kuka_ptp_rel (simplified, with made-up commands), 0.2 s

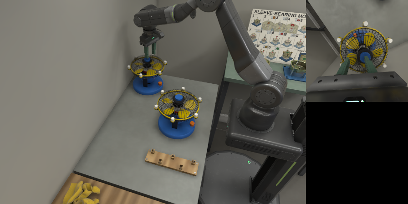R joints 15 50 58 0 71 9, 647 -224 213, 0 0 -100, 41 91 0, 46. Torso joints 482. Base. Camera 287 779 862, 24 -68 -69, -95 -31 -2

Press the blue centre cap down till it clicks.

PTP_REL {A1 0.00, A2 0.20, A3 0.38, A4 0.00, A5 -0.58, A6 0.00}
